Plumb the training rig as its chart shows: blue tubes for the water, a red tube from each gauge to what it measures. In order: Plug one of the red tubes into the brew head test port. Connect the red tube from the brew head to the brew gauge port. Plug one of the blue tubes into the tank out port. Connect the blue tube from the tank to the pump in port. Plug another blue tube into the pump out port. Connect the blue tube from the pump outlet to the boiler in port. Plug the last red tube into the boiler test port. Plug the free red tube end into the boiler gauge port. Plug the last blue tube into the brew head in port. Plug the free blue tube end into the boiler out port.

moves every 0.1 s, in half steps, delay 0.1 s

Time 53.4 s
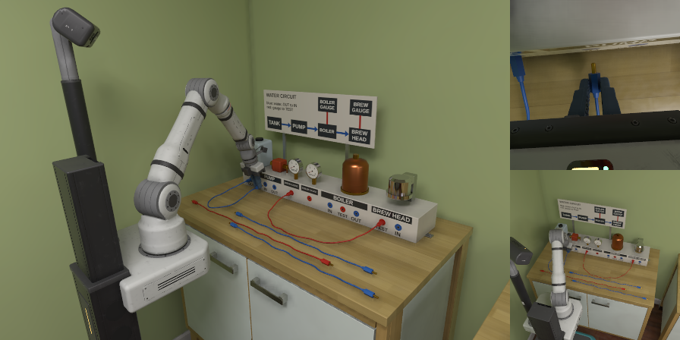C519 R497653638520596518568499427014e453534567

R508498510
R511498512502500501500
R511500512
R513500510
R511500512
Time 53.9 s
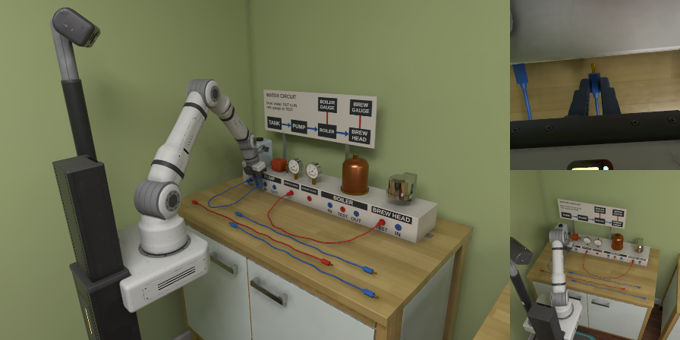C519 R499653641520596519568500427014e454536568

R513500510
R513498510
R514498511501500498500
R518498516502500497500
R522500518505500496500
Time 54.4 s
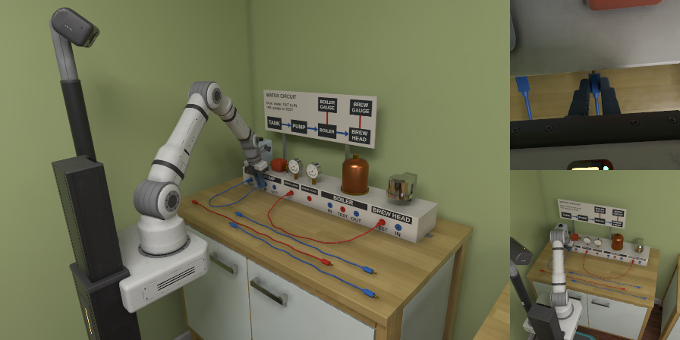C519 R501653642519597518568500427014e456538570

R522500518505500496500
R526500523506500494500
R529500525507500493500
R529498525
hold
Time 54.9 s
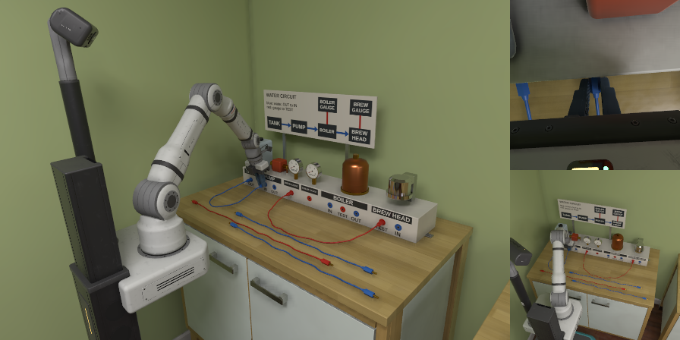C519 R502653643518597517569500427015e456539571

hold
hold
R526498523503502499500
R527498524498502503500
R530500528
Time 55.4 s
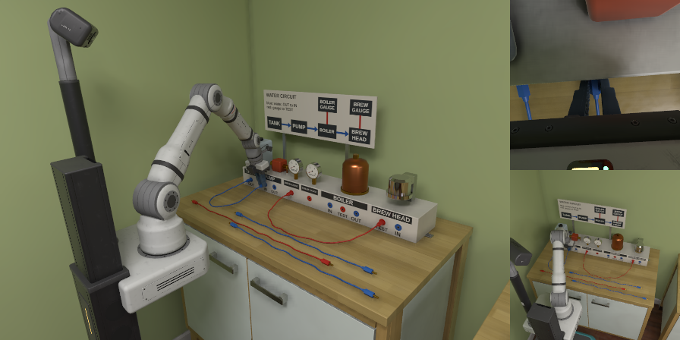C519 R503653644516598515568500427014e458541572

R526504523
hold
R524504522
hold
hold
R514504511504500498500
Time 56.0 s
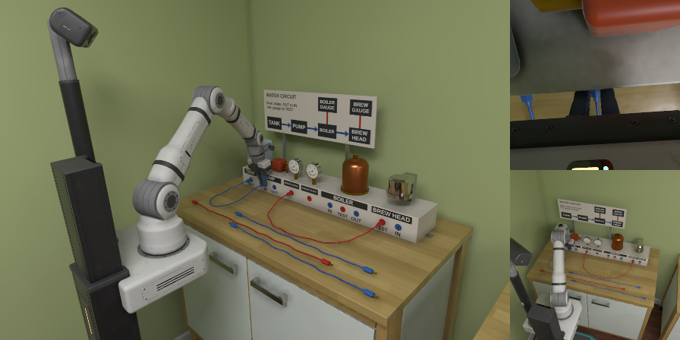C519 R504653645514598513568500427012e458542572

R505502503503500499500
R500502500
R498502496501500498500
R499502497
hold
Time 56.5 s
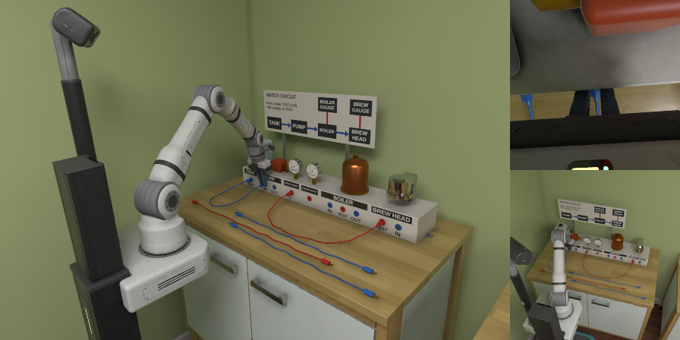C519 R504653645515598514568500427012e457540571

R500502500
hold
hold
R500502500499500502520
hold
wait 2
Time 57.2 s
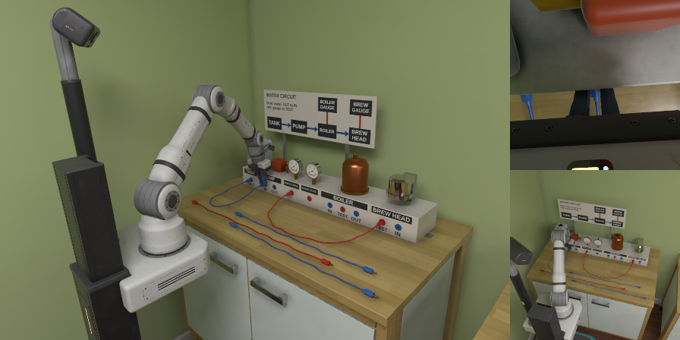C519 R504653645515598514568500427015e458541572

hold
hold
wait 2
R493480493
R486458484
R478442472501492498500
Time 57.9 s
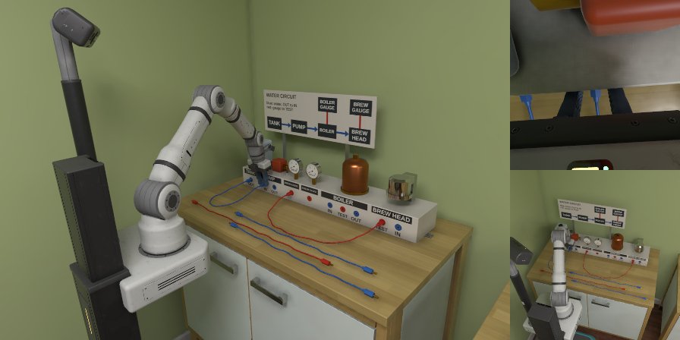C519 R503652644514598514568500427032e457540571

R471444463501482498500
R472456459500472500500
R474470458500464500500
R478484456500460500500
R476490455501460498500
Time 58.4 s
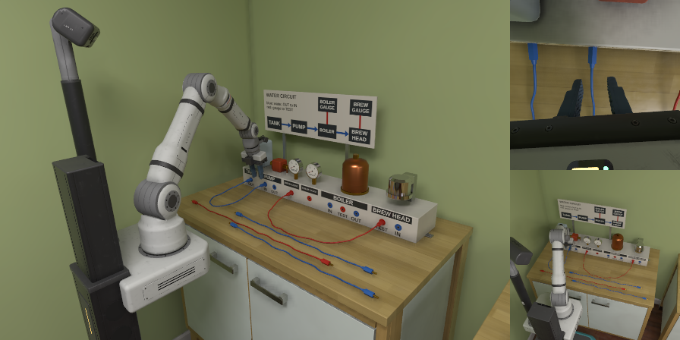C519 R497640635512598517582500443032e451527559

R476496452501462498500
R476500452500462500500
R479504451500462500500
R479508451502460501500
R479508451502460501500
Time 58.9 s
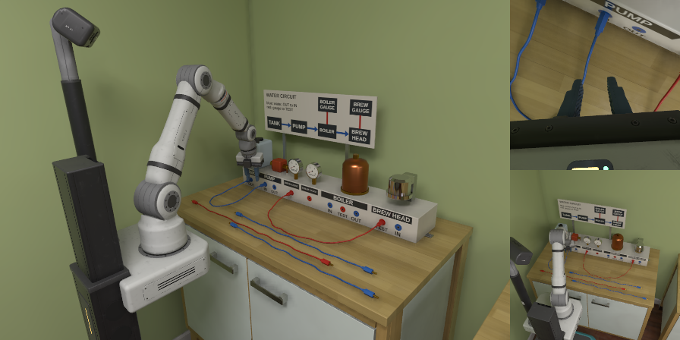C519 R491640623506597521596500474032e449521550

R479508451500460500500
R480508452500462500500
R480510452502462501500
R481510451502460501500
R480512450501460498500
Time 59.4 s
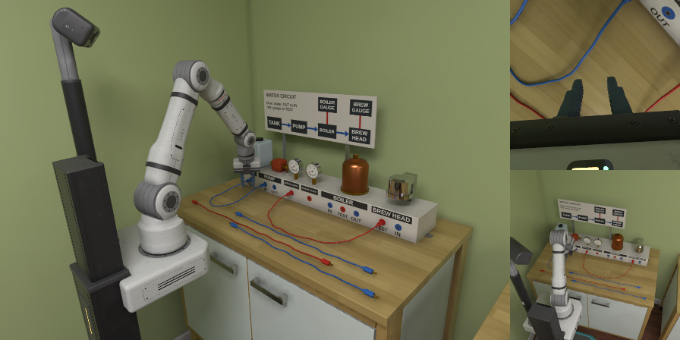C519 R486642611499597523600500504032e449518545

R480512450501460498500
R480510450502460501500
R481512451501460503500
R483514452502462501500
R483514452500462500500
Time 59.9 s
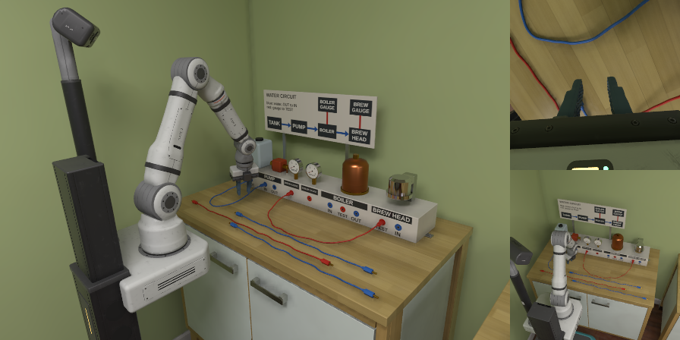C519 R481645598489597523591500541032e449516539

R483512452500462500500
R484512457500466500500
R487510464500472500500
R491508473500480500500
R494506480500488500500
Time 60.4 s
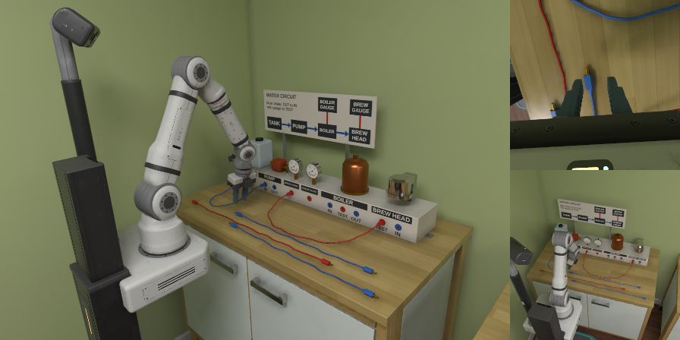C519 R477648587483597520576500565032e450515537

R497504489500494500500
hold
hold
hold
R498518499
R498538499
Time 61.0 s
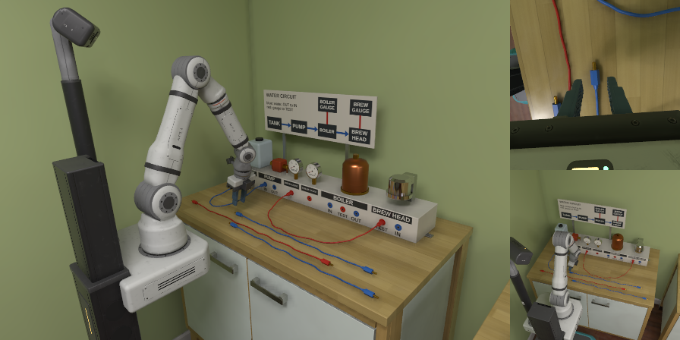C519 R476649585483597519573500568032e450515537

R498554499499500502500
R500556500
R500546500
R500532500
R500514500
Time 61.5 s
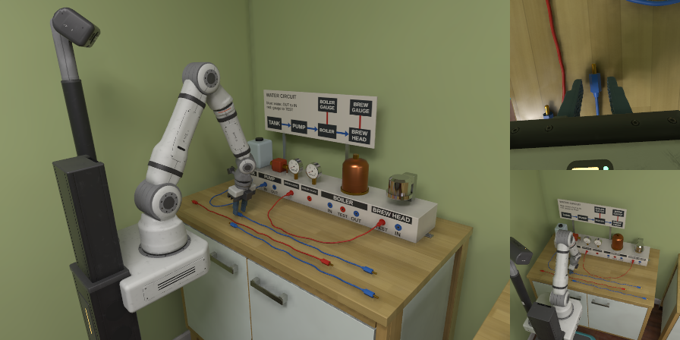C519 R476661585482597518573501568032e458522545

R498504499
hold
hold
R500500500
R500500500500500500468
hold
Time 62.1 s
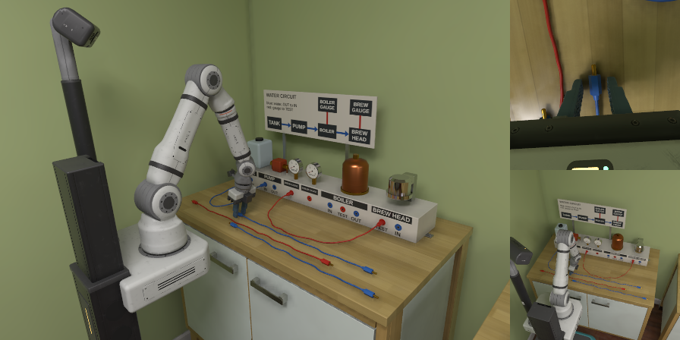C519 R476662585482597518573500568032e458522545

hold
hold
hold
hold
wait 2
R502480501500504500500
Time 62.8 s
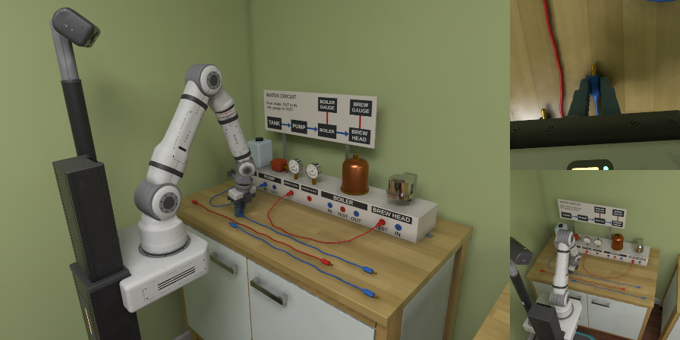C519 R476662585482597519573500568014e458522545

R504462505500510500500
R505452510500522500500
R509454515500532500500
R516460524500538500500
R519464531500540500500
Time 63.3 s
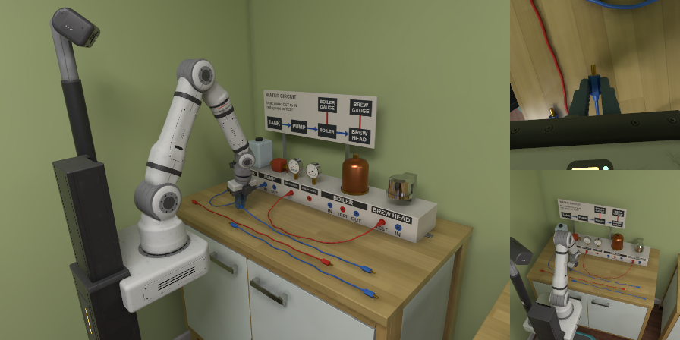C519 R478653587486597521584500555014e453518540

R522472537500540500500
R522478540500540500500
R526486542502542501500
R527492543503542499500
R527496543501540498500
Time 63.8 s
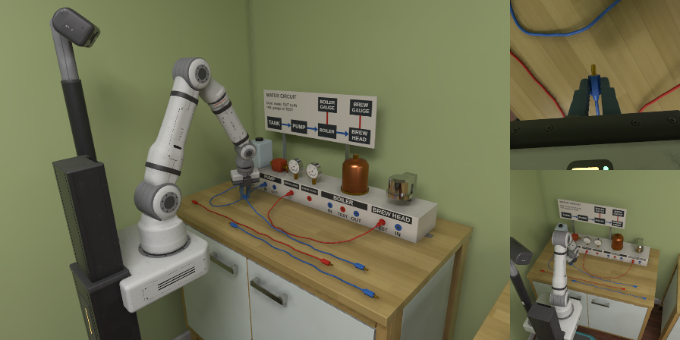C519 R484647598495596526598500518014e450517541

R526500542500540500500
R527502543500542500500
R529502544500542500500
R527504543500540500500
R528504541500540500500
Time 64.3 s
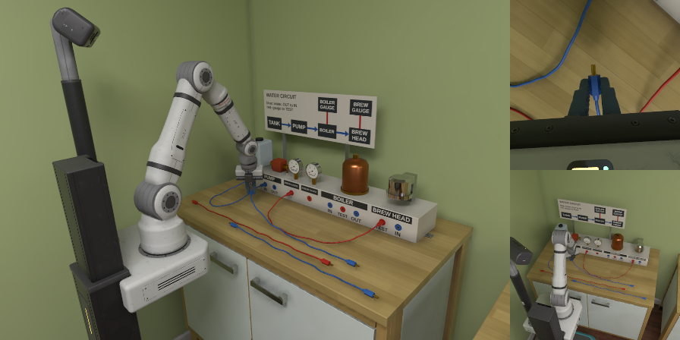C519 R491648609504597525599500483014e452520547

R530506540501542498500
R530508540501542498500
R531510538500542500500
R532510536500542500500
R532512536500540500500
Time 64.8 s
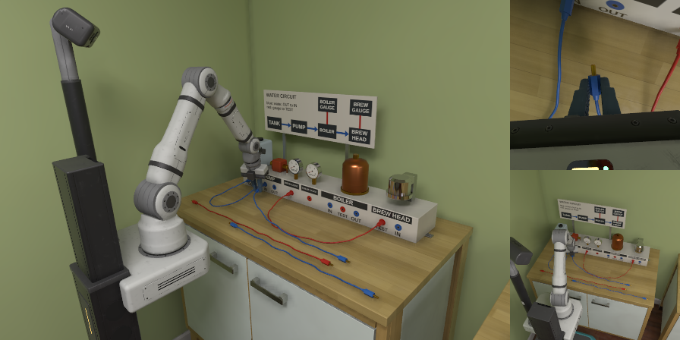C519 R499650619513597522586500449014e455525554

R531512533500540500500
R530512528500536500500
R526512523501530498500
R522512521501518498500
R519512519
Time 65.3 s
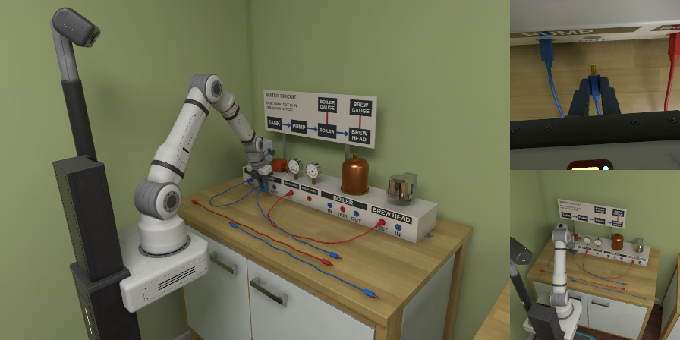C519 R506653626519597518569500428014e457531561

R513508510502502501500
R505502503
hold
hold
hold
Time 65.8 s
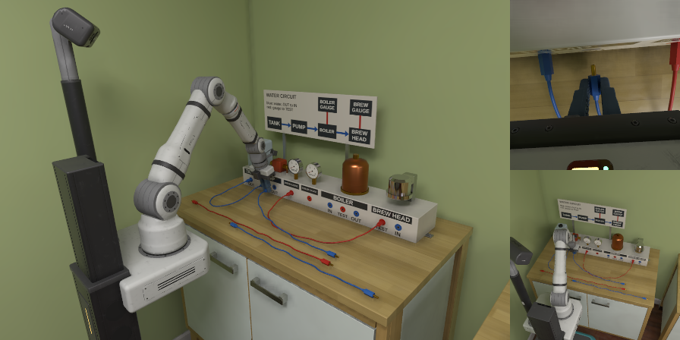C519 R507654627519596518569500427014e459533562

R504498505500502500500
R508498510
R512498515498502499500
R513500513498502499500
R511498512
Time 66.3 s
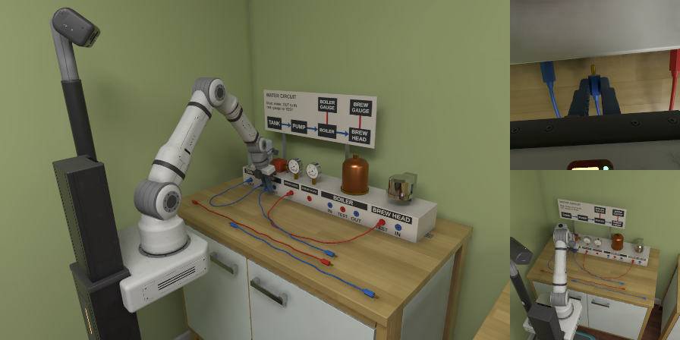C519 R510654630519597517567500426014e459534564

R511500509
R513498510
R513500510
R513498513503500499500
R515498514
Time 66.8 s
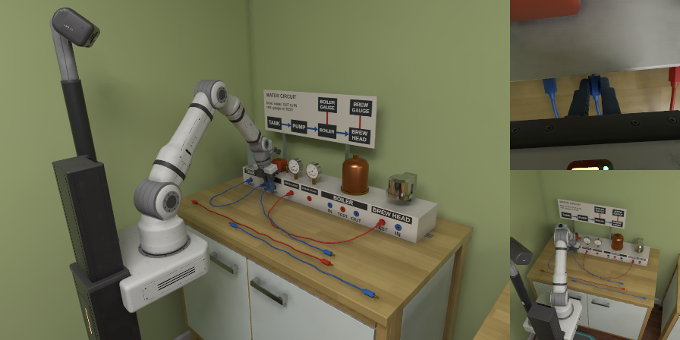C519 R512654632519597517567500426014e461536565

R517498515504500498500
R519500519
R522500521506500494500
R521500520
R521500520
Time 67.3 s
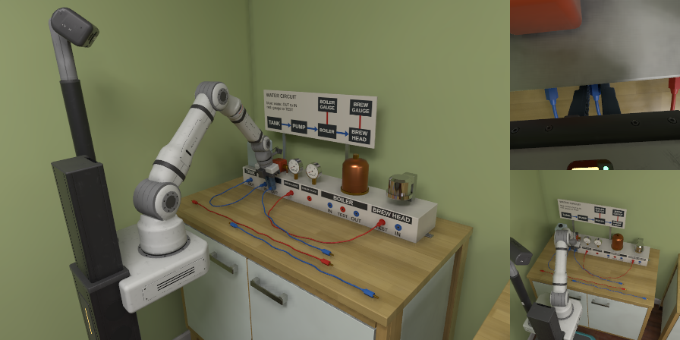C519 R513654633519597517568500426014e462537566

hold
hold
R511498512504502498500
R504498505501502498500
R500498500
R497498498
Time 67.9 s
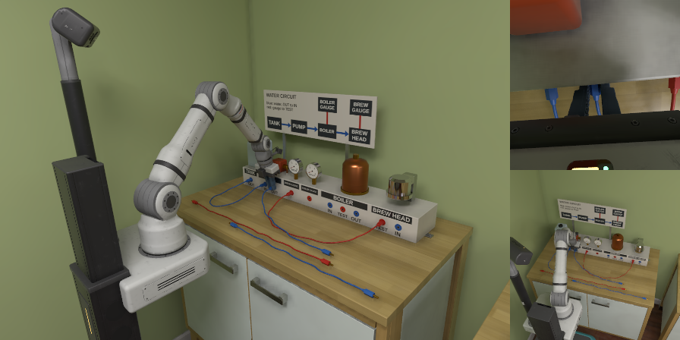C519 R513654633519597517567500426014e462537565

R498498499
R500498500
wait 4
R500496500
hold
hold
R500496500500500500518
hold
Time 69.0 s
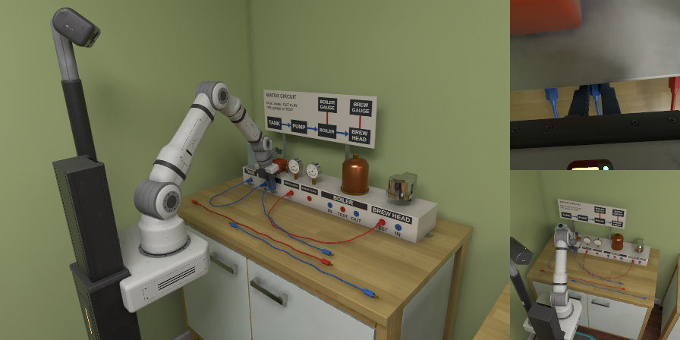C519 R513654633519597517567500426014e461537565

hold
hold
hold
hold
hold
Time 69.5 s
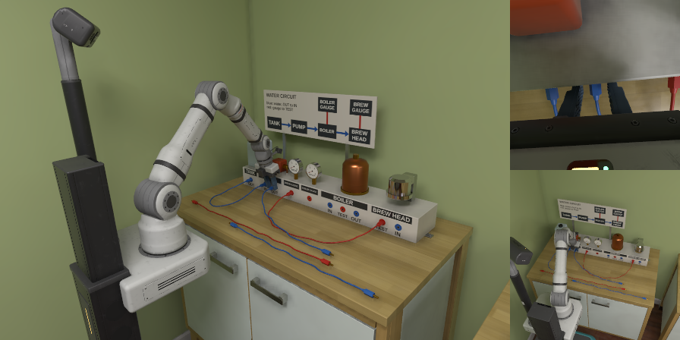C519 R513654633519597517567500426032e461537565

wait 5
R493482493
R487460483
R485438460500508500500
R491434435500516500500
R506448412500526500500
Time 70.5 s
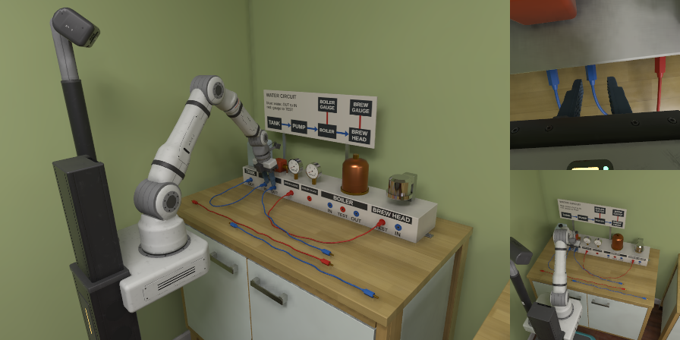C519 R511643626520597516563500422032e457528558

R519468398500534500500
R528488390500538500500
R533498391500538500500
R536504390499538502500
R536504390499540502500
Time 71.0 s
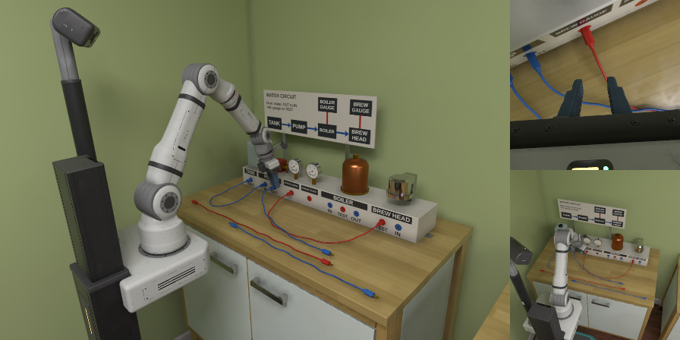C519 R517640602524596511539500408032e456521546

R536504390498538499500
R536504390498538499500
R537506391498538499500
R537508391500540500500
R537508391500538500500
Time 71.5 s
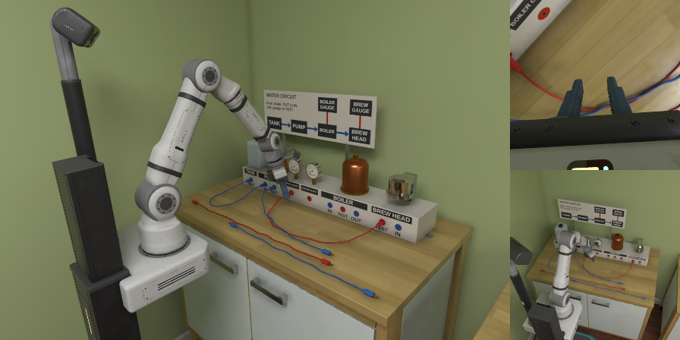C519 R527641572526597501503500400032e459518534

R537508391500538500500
R539510392498538499500
R541510393498538499500
R541510393497538501500
R542510392499540502500
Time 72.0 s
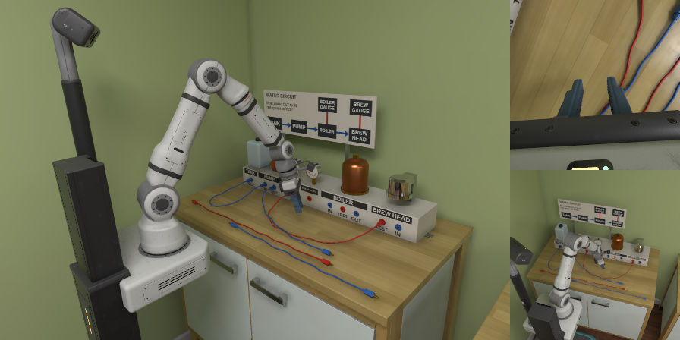C519 R537644544525597492470500405032e465518525

R541512393500540500500
R541514393498538499500
R540512395498536499500
R539510399498536499500
R534510411500532500500
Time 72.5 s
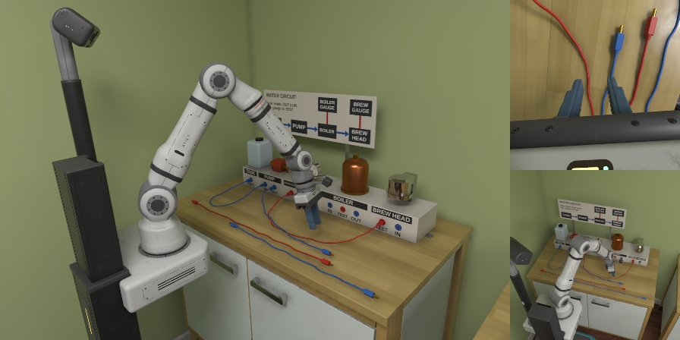C519 R546647520521597485443500418032e472520517

R528508425500526500500
R519506446500518500500
R512502465498512499500
R506502483
hold
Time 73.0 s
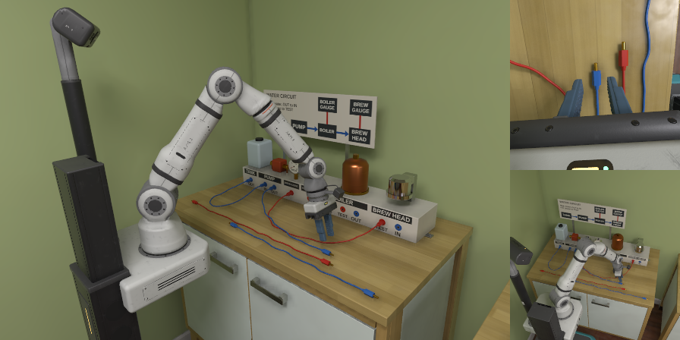C519 R551648505518597482429500430032e478524511

hold
hold
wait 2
R498518503500502500500
R495538504500504500500
R495556504500504500500
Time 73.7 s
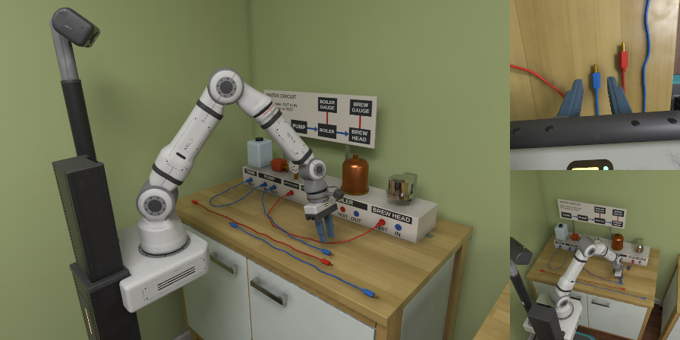C519 R551652506518597481428500431032e480525511

R496556502500504500500
R497546501
R499532502
R500516500
hold
